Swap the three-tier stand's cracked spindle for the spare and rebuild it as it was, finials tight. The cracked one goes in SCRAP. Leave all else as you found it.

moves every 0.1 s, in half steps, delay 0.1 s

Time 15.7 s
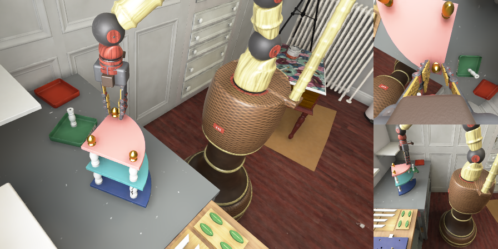C544 R465653410501600499402501520034e543528456

R502496500502614500500
R502496500500614500500
R504496501500612500500
R503496503500612498500
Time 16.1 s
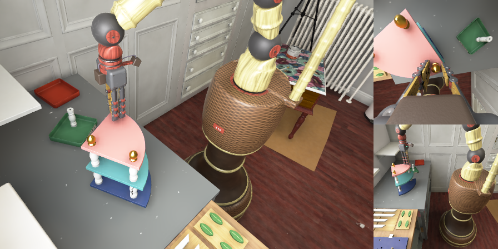C544 R465653409500600500445500583034e543529456

R501496502500614498500
R502496500500614500500
R502496500500614500500
R504496501500612498500
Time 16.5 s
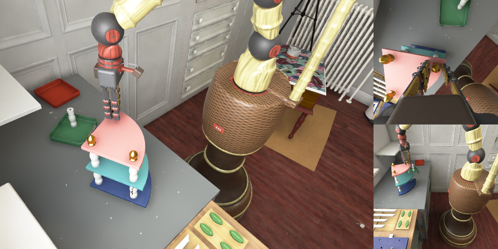C544 R465653410501600499520500598034e543529456

R501496502500614498500
R502496500502614499500
R502496500502614500500
R504496501500612500500
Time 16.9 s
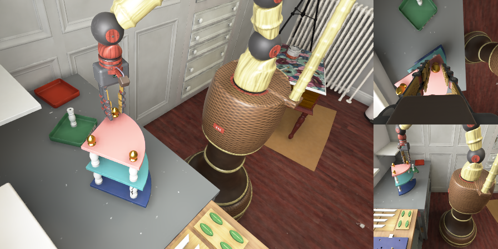C544 R465653410501600500583499555034e543529456

R504496501500612500500
R503496503500608500500
R502498500500598500500
R502498500500578500500
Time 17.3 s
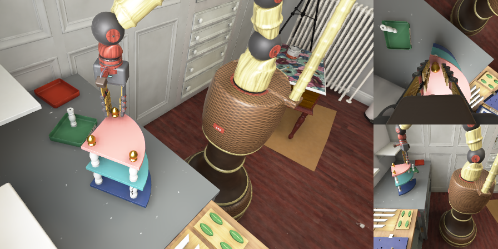C544 R465653410501600500598499482034e543528456

R502496500500552498500
R502496500500528500500
R501496502500512500500
hold
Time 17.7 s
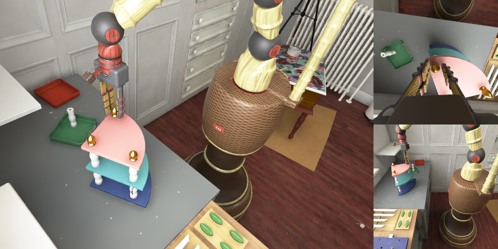C544 R465653410501600499583499444034e543529456

hold
hold
R502498500500500500466
hold
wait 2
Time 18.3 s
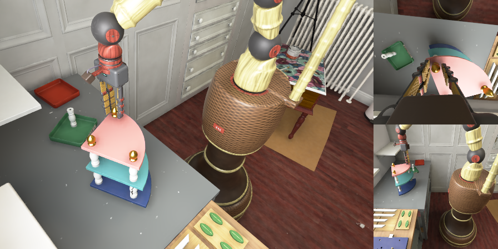C544 R465653410501600499582499443034e543529456

hold
R501496502502496500500
R501498502500484500500
R501498502500468500500
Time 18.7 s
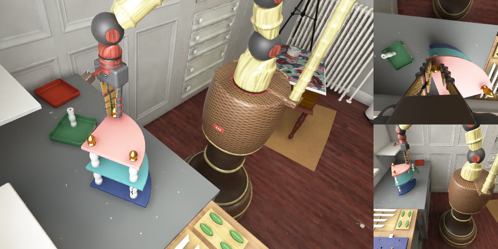C544 R465653410501600500583499444023e543529456

R501500502500440502500
R502502500500412502500
R502502500500396502500
R502502500500390500500
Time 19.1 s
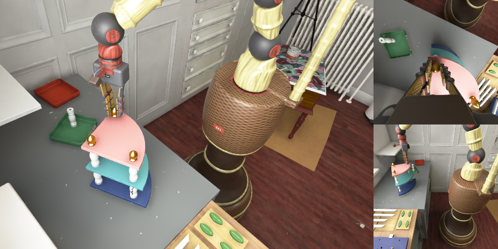C544 R465653410501600500598499478022e543529456

R502502500498386500500
R502502500498384501500
R502502500498386501500
R502502500498386501500
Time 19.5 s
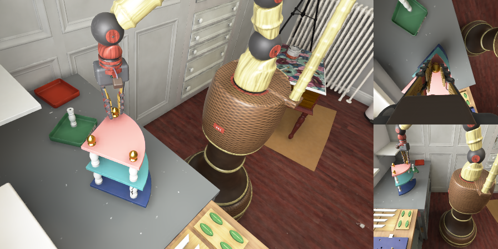C544 R465653410501600500585499553022e543529456

R502502500498386500500
R502502500498386500500
R504502501498386501500
R504502501498386501500
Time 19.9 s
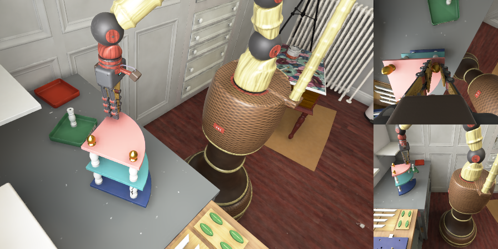C544 R465653410501600500523500597022e543529456

R504502501498386501500
R504502501498386500500
R504502501498386500500
R504502501498386500500
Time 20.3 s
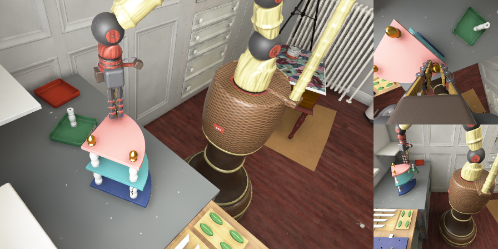C544 R465653410500600500448500585022e543529456

R504502501498386500500
R504502501498386500500
R504502501498386500500
R504502501498386500500
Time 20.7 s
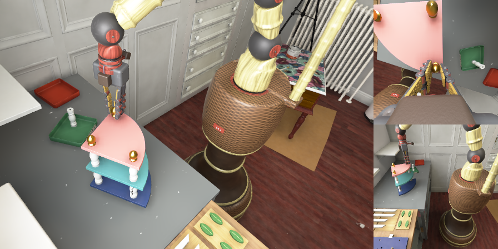C544 R465653410500600500403500524022e543529456

R504502501498386500500
R504502501498386500500
R504502501498386500500
R504502501498386501500
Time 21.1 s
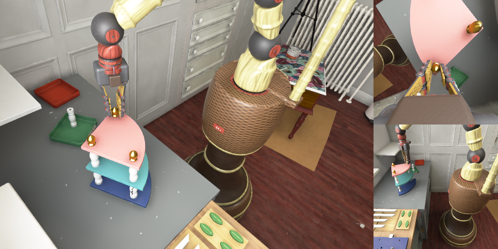C544 R465653410501600500414501448022e543529456

R504502501498386501500
R504500501498386501500
R502500500498396501500
R502500500498410501500
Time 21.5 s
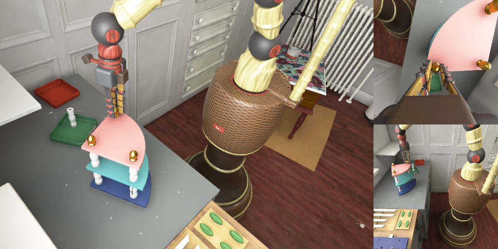C544 R465653410501600500476500403022e543529456

R501500502498434500500
R503500503498458500500
R503502503498480500500
Re490494491
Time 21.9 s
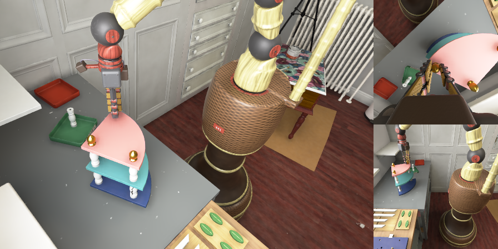C544 R465653410501600500523500403022e543529456

hold
hold
hold
R503502503498500500512
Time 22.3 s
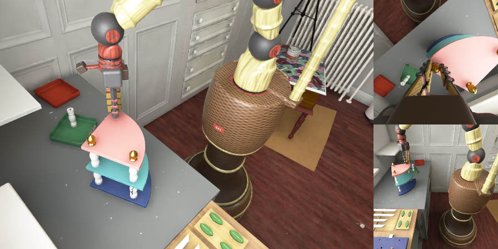C544 R465653410501600500527500404022e543528456

hold
hold
R502500500
hold
hold
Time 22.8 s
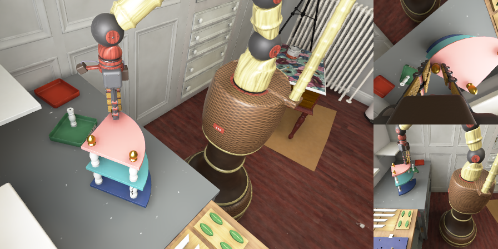C544 R465654410501600500527500404035e542529456

hold
hold
R501496502500504500500
R501496502500516500500
R502496500500534500500
